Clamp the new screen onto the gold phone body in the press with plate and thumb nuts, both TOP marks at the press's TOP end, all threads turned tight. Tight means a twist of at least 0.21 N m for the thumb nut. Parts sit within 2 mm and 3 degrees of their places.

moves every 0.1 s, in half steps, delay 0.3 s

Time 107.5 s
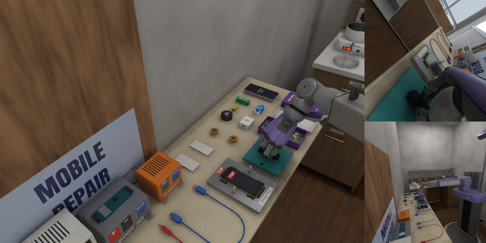C541 R565673408476595519438500422009t516535621i524559622m509559622r492530575l483531566e602622400

R500484500
R497468495r500499496l500499497
R489454487r500499496l500500498
R474450471
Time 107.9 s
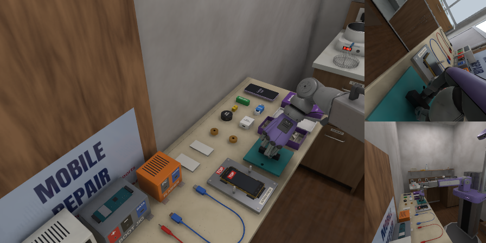C541 R565673408476595519438500422009t516535621i524559622m508559623r492529571l484530561e602621400

R451456449r500500496l500501498
R433470430
R423484421
R423494421
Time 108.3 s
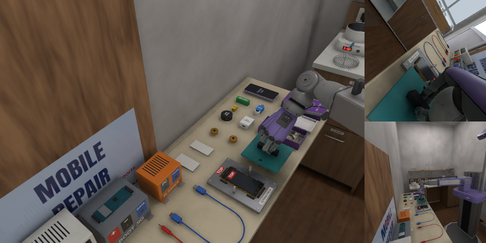C541 R561665405476595519437500422009t516535621i524559622m507559623r492528568l483530559e600615397

R426498424r500501497
R441502438
R463504460
R484502482
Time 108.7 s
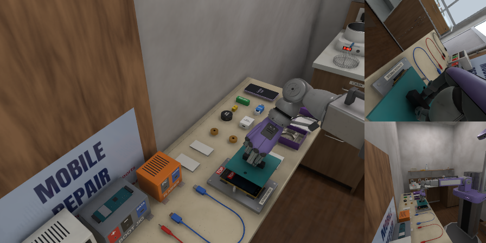C541 R544662387477595520437501422009t516535621i524560622m507559623r492528565l483531557e586612381

R496498493
hold
hold
R502498500
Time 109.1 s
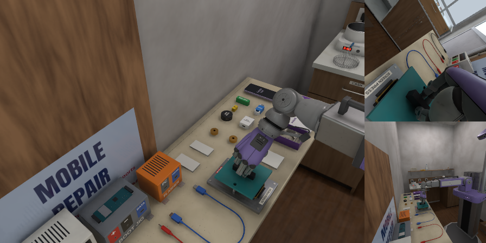C541 R539663382476595519438500422009t516535621i524560622m507559623r492529564l483531557e581613377

hold
hold
hold
R504496501
hold
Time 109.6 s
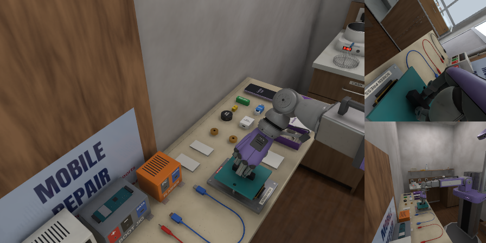C541 R539664382476595519438500422009t516535621i524560622m507559623r492529564l483531557e581613377

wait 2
R500500500500498500500
R500504500500498502500
R500508500498498501500
R502508500
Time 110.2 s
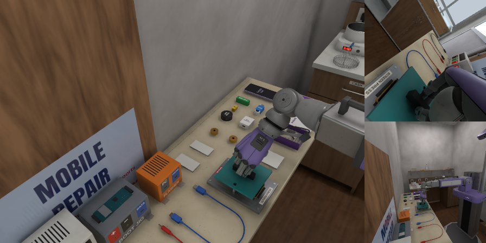C541 R539664382476595519438500422009t516535621i524560622m507559623r492529564l483531557e582613377

hold
hold
hold
R502508499
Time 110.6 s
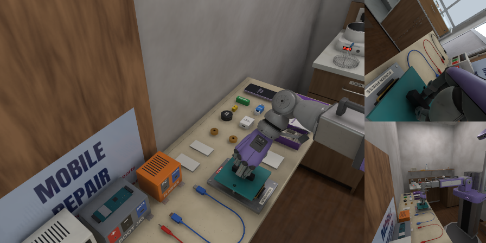C541 R539666382475595518439499421009t516535621i524560622m507559623r492529564l483531557e581615378

R502518499
R502522499
R500516500
R502508499
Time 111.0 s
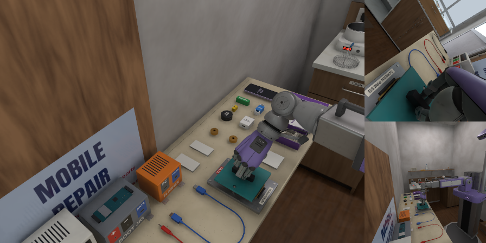C541 R539668382475595518439499421009t516535621i524560622m507559623r492529564l483531557e581617378

hold
hold
R500500500
hold
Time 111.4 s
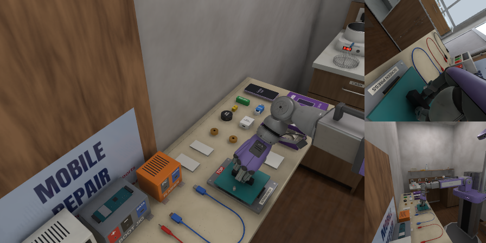C541 R539670382475595518438499421009t516535621i524560622m507559623r492529564l483531557e582619378

R500502500t502515494i498492498m499491496r500500499
Rt499500500i500501500m500501500r501500500
Rt500499500r499500500
Rm500501500r499500500
R502502500t500500499i500501500m500501500r499500500
Rt500500499i500501500m500501500
R500492500t500495500i500506500m500505500
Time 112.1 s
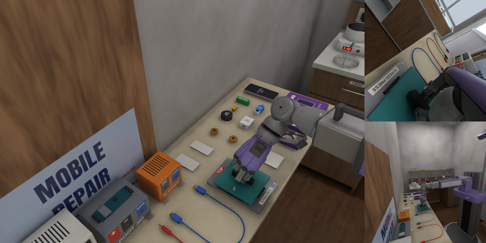C541 R539670382475595518439499421013t516533622i524561623m508561623r492529565l483531557e581619378

R500476500t500491500i500513500m500508499r500500504l500500502
R500462500t500492501i500509500m499508500r500499506l500500509
R502458500i500504499r500502509l500500506
R502468500t500499501i500499500l500501509
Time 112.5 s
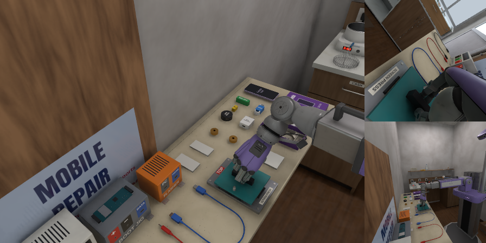C541 R539669382475595518439499421022t516529621i524567623m508566623r492529566l483531557e581618378

Rr499502505
Rr499501504l499502506
Rl500501502
Rr500501501l500501502
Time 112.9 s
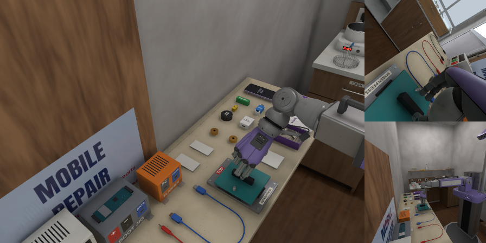C541 R539663382475595518439499421031t515525622i524570623m507570623r492530575l483531567e582613378

R500496502t500499500i500501500m500501500l500500502
R497490514500502500500t500496500i500504500m500504500
R492484533499506498500t500494500i500506500m500506500
R484478566497514495500
R474474595496524491500
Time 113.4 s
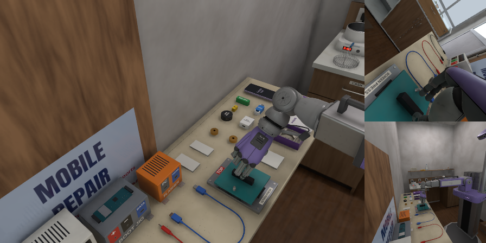C541 R539663383475595518438499421031t515525622i524571623m507571623r491532578l482532570e581612379

R468478612493536488500
R467486617491546485500
R465492623487554484500
R464496627485558486500
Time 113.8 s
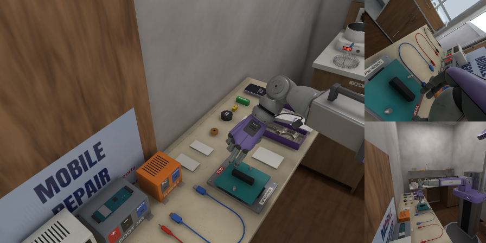C541 R535658397482597518429500429042t515519622i524576623m507576623r491532578l482532570e575608393

R464498629484560488500
R465502625484558488500
R472510602486548490500
R479522577489536495500
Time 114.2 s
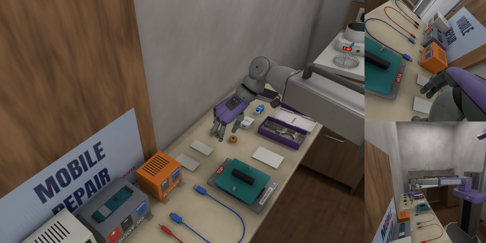C541 R528657422499599511409504460042t515519622i524576623m507577623r491532578l482532570e566606413

R490538541494520499500
R498548516
R501552502502502500500
R502550499
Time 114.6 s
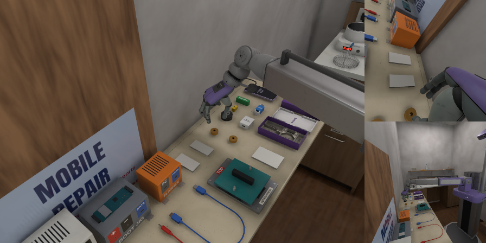C541 R523661441507600501401507488042t515519622i524576623m507577623r491532578l482532570e560609427

R500540498
R500524498
R502510499
R502502499
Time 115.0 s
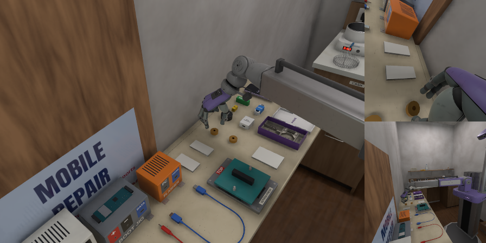C541 R523671442507600501401507490042t515519622i524576623m507577623r491532578l482532570e560618427

hold
hold
hold
hold
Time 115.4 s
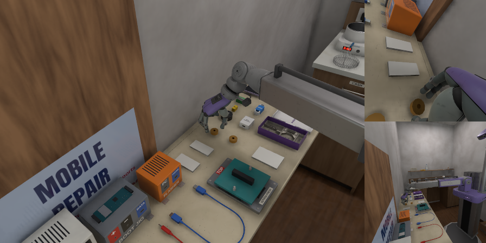C541 R522674442507600501401507490042t515519622i524576623m507577623r491532578l482532570e560620427

R501496496
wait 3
R502508499t500504500i500496500m500498500
R504520499498502500500t500507500i500493500m500495500
R504522501i500493500
